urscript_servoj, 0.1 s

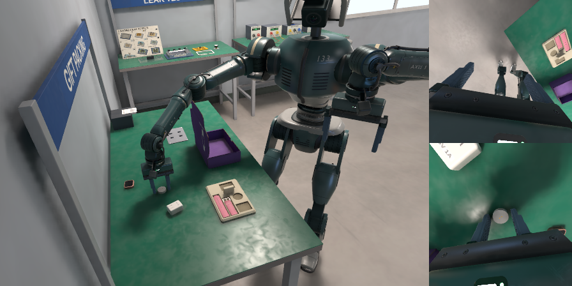R joints 79 31 -107 38 -78 70 -45, 601 -365 16, -1 -1 -100, 77 -64 0, 45. L joints 116 48 -98 98 108 -98 50, 456 229 318, 0 0 -100, 0 -100 0, 110. Torso joints 408. Base. Camera 1157 286 718, -70 -49 -53, -54 84 -6
servoj([1.3860, 0.5408, -1.8666, 0.6574, -1.3584, 1.2138, -0.7794]) # right
rq_move(151) # right
servoj([2.0165, 0.8337, -1.7146, 1.7113, 1.8924, -1.7152, 0.8792]) # left
rq_move(0) # left
set_torso([0.408])
set_base([0.000, 0.000, 0.0000])

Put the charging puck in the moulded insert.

rq_move(158) # right
set_base([0.000, 0.000, 0.0003])
